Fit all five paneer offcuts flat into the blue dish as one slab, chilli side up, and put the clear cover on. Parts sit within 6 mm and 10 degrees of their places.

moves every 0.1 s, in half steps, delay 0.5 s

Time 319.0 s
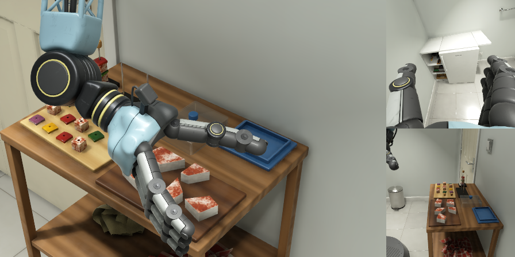C537 R510652416580531449442522422152t500408676i530590678m500590678r470590678e455530510

hold
R496508512505500504500t500503500i500497500m500497500r500497500
R493520530508502509500t500507500i500493500m500493500r500493500
R488530546514502515500t500510500i500490500m500490500r500490500
R485536556517504518500t500510500i500489500m500489500r500489500
R485540561517504520500t500509499i500490499m500490499r500490499
R486542562519504522500t500508499i500490499m500490499r500490499
R485542564519504522500t500507500i500489500m500489500r500489500
R485540561519504522500t500506500i500489500m500489500r500489500
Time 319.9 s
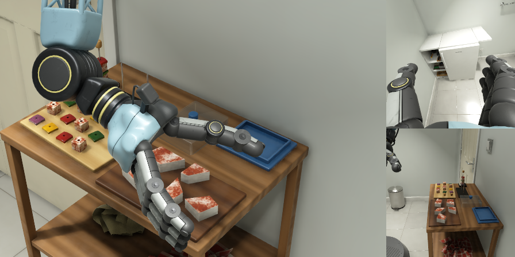C537 R508655421578538450440523424146t500414677i530583679m500583679r470583679e454526509

R484540561519504522500t500507500i500489500m500489500r500489500
R485540561519504522500t500508500i500488500m500488500r500488500
R486542562519506522500t500508499i500488500m500488500r500488500
R486542562519506522500t500509499i500488500m500488500r500488500
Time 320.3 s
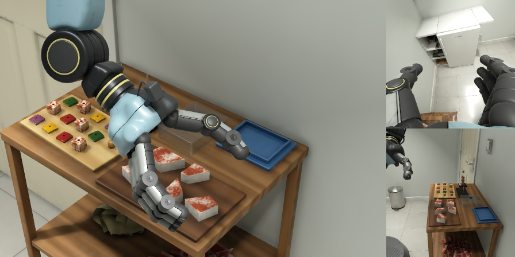C537 R505665435569555453434524429123t500424676i530570678m500570678r470570678e451518506

R486542562519506522500t500510500i500488500m500488500r500488500
R485542561517506520500t500510500i500488500m500488500r500488500
R486542562517506520500t500511500i500488500m500488500r500488500
R486542562518504523500t500511500i500495500m500495500r500495500
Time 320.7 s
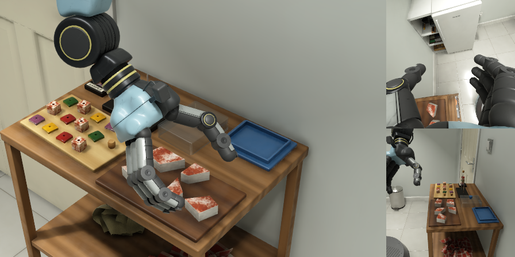C537 R501674448559570459428522434101t500432676i530556678m500556678r470556678e450513503

R485542561518506523500t500510500i500495500m500495500r500495500
R486542559516506522500t500510500i500496500m500496500r500496500
R486542562516506522500t500511500
R486542562516506522500t500501500i500499500m500499500r500499500
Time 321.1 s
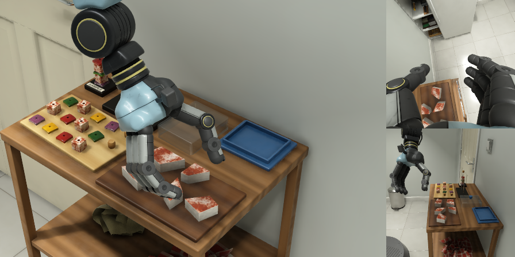C537 R498683461546582466422519441077t500442676i530542678m500542678r470542678e451512502

R486542559516506522500t500506499i500495499m500495499r500495499
R487538558514506521500t500502500i500499500m500499500r500499500e441554576
R486536559514506521500t500505500e442558571
R485538561514508521500t500505500e471552546
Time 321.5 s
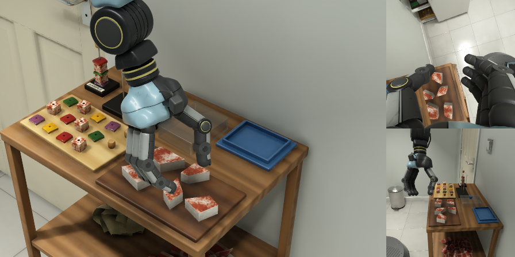C537 R494692474530592474417513446060t500454676i530537678m500537678r470537678e452515504

R489542559514508521500t500507499i500497500m500497500r500497500e499546522
R491544558513508522500t500502500i500501500m500501500r500501500e516544509
R488544559513506522500t500501500e522542504
R487538555513506520500
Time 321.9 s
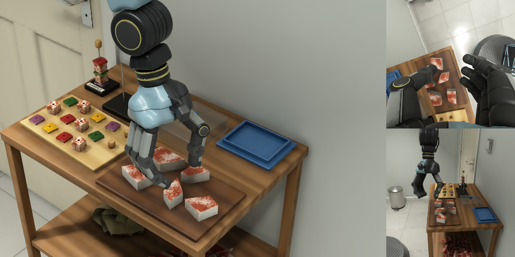C537 R490701487515597483413504451054t500458676i530535678m500535678r470535678e441526518

R490528540511504516500
R496514519
hold
hold
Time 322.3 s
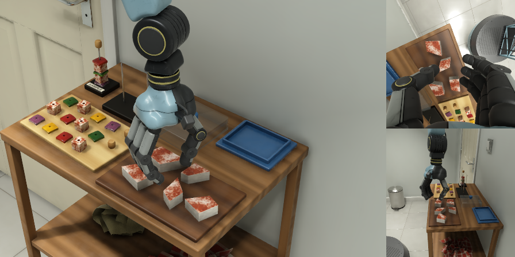C537 R487710500498600491410495457050t500462675i530535678m500535678r470535678e441536522

hold
R506516495500502500500i500499500m500499500r500499500
R512532491t500501500
R516546489500502500500t500502500
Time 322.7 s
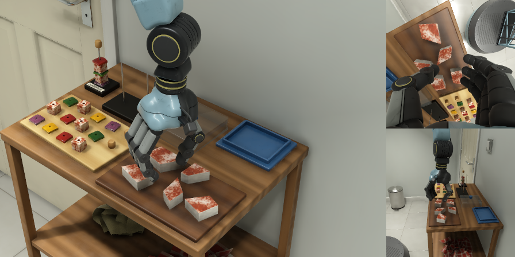C537 R486714505491600496410490458051t500462676i530536678m500536678r470536678e444540522

R519548492501502498500t500501500i500499500m500499500r500499500
R513552492t500501500
R508548496501502498500t500503500i500498500m500498500r500498500
R505538496t500501500i500499500m500499500r500499500
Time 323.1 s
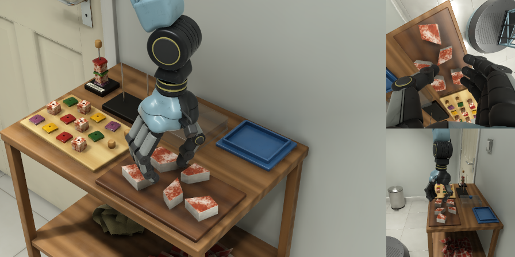C537 R487717504491599496409490459051t500462676i530536678m500536678r470536678e446543522

R504526498t500504500i500498500m500498500r500498500
R500514500t500499500i500500501m500500501r500500501
Ri500501500m500501500r500501500
Ri500501500m500501500r500501500
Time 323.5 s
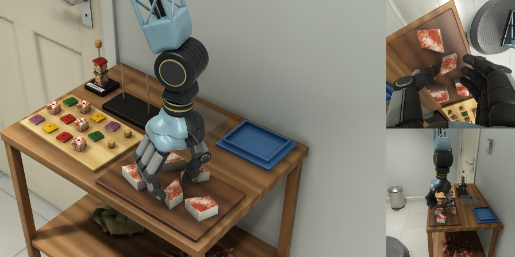C537 R490728503491600496409491460048t500463676i530535678m500535678r470535678e451552521

Rt500501500i500497499m500497499r500497499
Rt500506500i500493500m500493500r500493500
Rt500509500i500490500m500490500r500490500
Rt500504500i500498500m500498500r500498500
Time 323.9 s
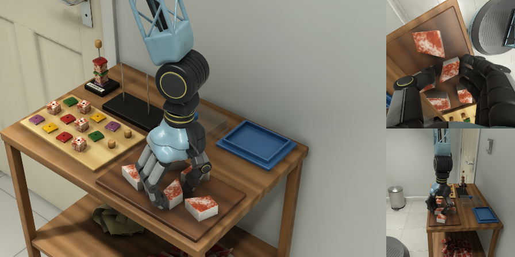C537 R490731503492600496409491460046t500464676i530534679m500534679r470534679e453556520

Rt500503500i500499500m500499500r500499500
Rt500503499m500499499
Rt500504499i500498499m500496499r500498499
hold
hold
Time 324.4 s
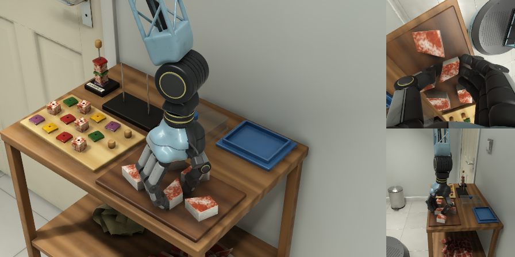C537 R490731503492600496409491460036t500469676i530528678m500528678r470527678e453555520

R502476501r500499500
R506454505500506500500
R527450528500526500500i500499500
R550462553502546501500
R567482570502560501500e466534529
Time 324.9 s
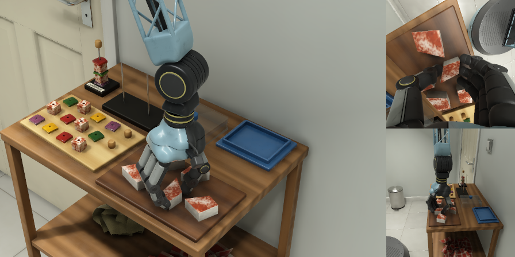C537 R490731503492600496409491460035t500470676i530528678m500529678r470527677e453555520

R571496573500566500500
R570502573500566500500
R572500574502566501500
R575502573503568500500e494566511
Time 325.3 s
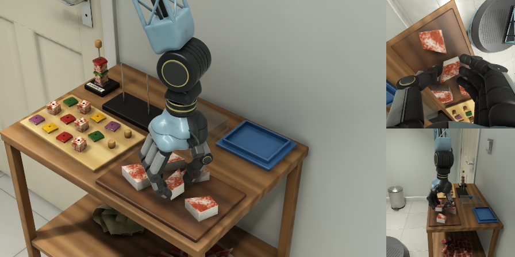C537 R494723507492600498404491472035t500470676i530528678m500529678r470526677e448551523

R575504573501568498500e476586519
R570504577501566498500
R567502575503564500500
R567500565504560498500e505560494
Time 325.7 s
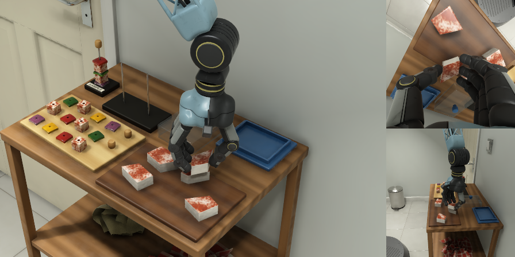C537 R509722522491600501402491519035t500470676i530528678m500528678r470526677e444563527

R554502551502550497500e501556496
R536504542502536497500e510540493
R522502521503520500500
hold
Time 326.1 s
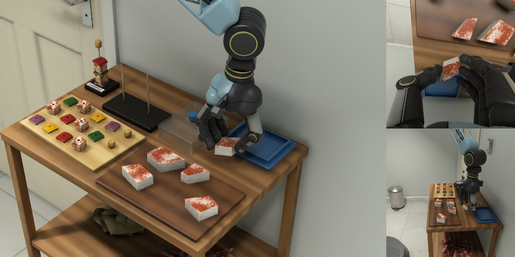C537 R524723538492600505422491563035t500470676i530528678m500528678r470526677e443578528

hold
hold
R503504500501504496500
R505510496501508496500
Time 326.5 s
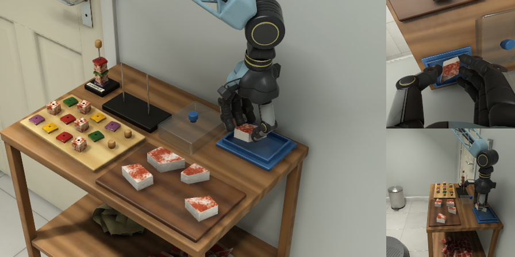C537 R534723549495600507447491584035t500470676i530528678m500528678r470526677e444588527

R502514497
R501514498
R500512500
R500508500
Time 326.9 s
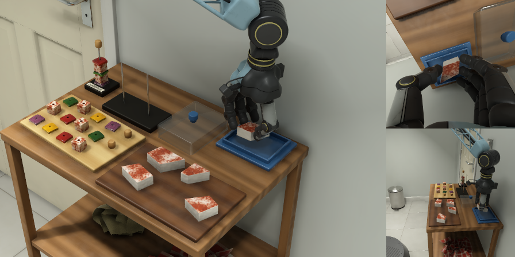C537 R534723548495600508448491585035t500470676i530528678m500528678r470526677e444587527

R500508500
R500508500
R501510498
R501510498
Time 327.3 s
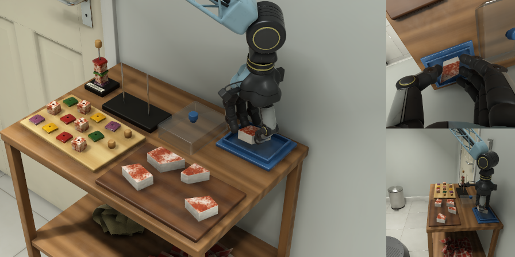C537 R535726548497600508450491586035t500470676i530528678m500528678r470526677e444589527

R500512497
R497512498
R497508498
hold
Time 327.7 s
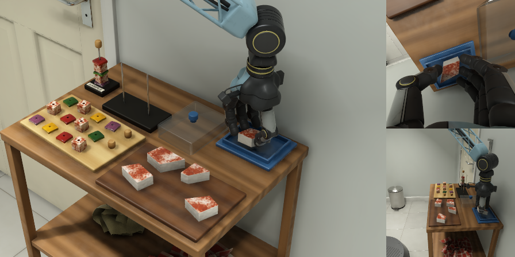C537 R535728548497600508450491586035t500470676i530528678m500528678r470526677e445591526

hold
R500500500
Rt500501500m500499500
Rt500499500i500501500m500501500
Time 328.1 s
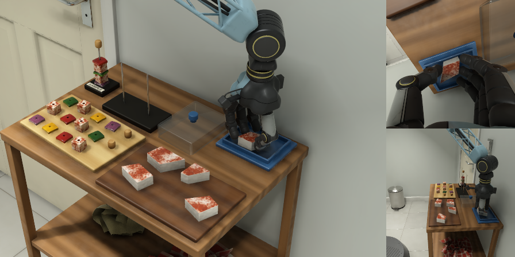C537 R535731548497600508450491586035t500470676i530528678m500528678r470526677e445593526

Rr500501500
Rt500499500i500502500m500501500r500502500
Rt500498500i500502500m500501500
Rt500496500i500504500m500503500r500504500
Rr500505500
Ri500503500m500503500
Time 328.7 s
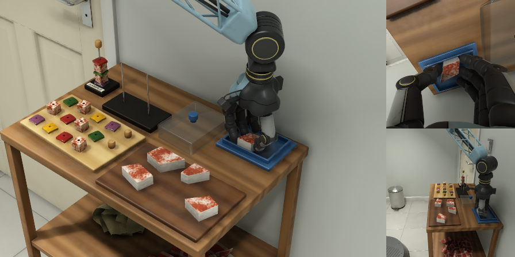C537 R535731548497600508450491586037t500469676i530528678m500529678r470526677e445593526

hold
Rt500499500r500502501
hold
hold
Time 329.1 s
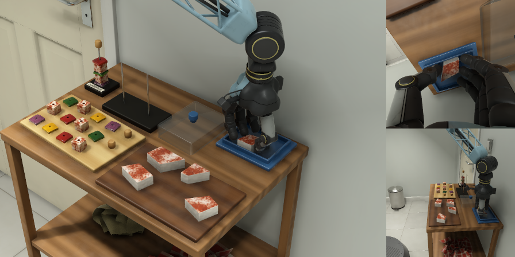C537 R535731548497600508450491586041t500467676i530531678m500531678r470529677e445593526

R498476499500502500500
R494452491500508500500
R481444466500532497500
R463456435499556494500
R454468418498574493500
R451476411498580493500
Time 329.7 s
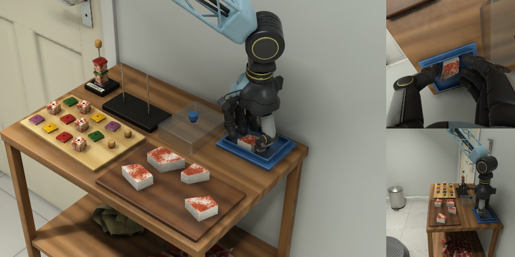C537 R535731548497600508451491586045t500465676i530533678m500533678r470533678e445591526

R457484423496570495500
R467488440495552496500
R482494467497530498500
hold
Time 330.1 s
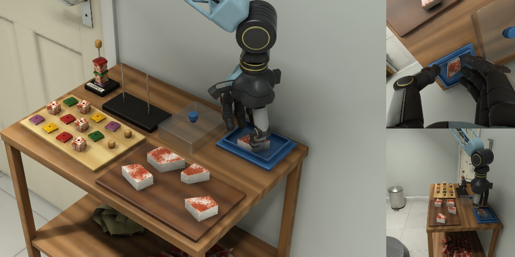C537 R530720539502600509476492597045t500465676i530533678m500533678r470533678e436578532

hold
hold
Ri500501500
Rt500493503i500511503m500507502r500512502
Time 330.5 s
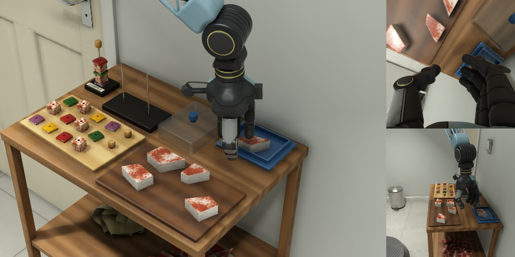C537 R522717524509599504522494597045t500465676i530533678m500533678r470533678e429572536

Rt500477506i500536504m500524505r500529504
Rt500457504i500572491m500538503r500567493
Rt500453499i500569484m500548498r500577480
Rt500461495i500551480m500537495r500559477
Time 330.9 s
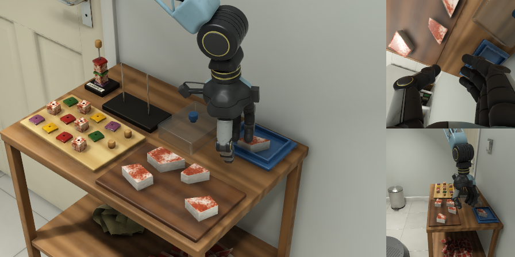C537 R521717523509599504524494597045t500465676i530533678m500533678r470533678e428572536

Rt500478495i500523487
Rt500488496i500513491r500511490
Ri500509493r500508492
R500500497t500498499i500507494m500499500r500507494
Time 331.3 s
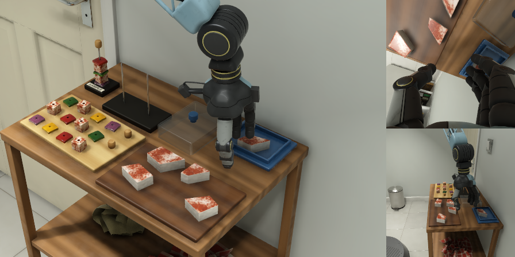C537 R522717524509600503523494597099t500439682i530582680m500561683r470578681e428572536

R494500491498508499500t500503499m500495500
R490502483498516499500t500507500m500492500
R488504479498518499500t500510499m500490499
R490506477498518499500t500510499m500490499
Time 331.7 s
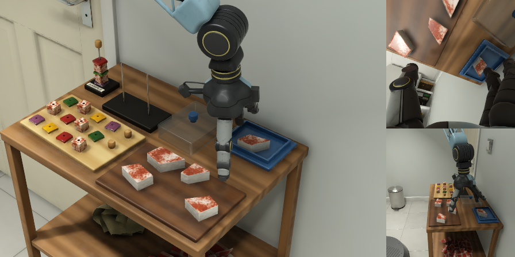C537 R522717524509599503523494597152t500410677i530619662m500590678r470618663e428572536

R488506479498520499500t500509499m500490499
R487504478498520499500t500508500m500490500
R487504478498518499500t500507500m500489500e489508504
R488504479498518499500t500506500m500489500
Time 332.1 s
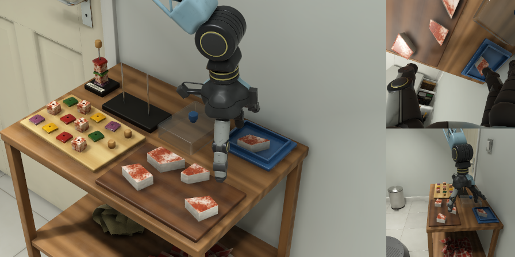C537 R520717521510599502530495595147t500414676i530624657m500584679r470624657e427572536

R488506479497520500500t500507500m500488500
R488504479497520500500t500507500m500488500
R488506479498518499500t500508500m500488501
R488504479498518499500t500509500m500488501
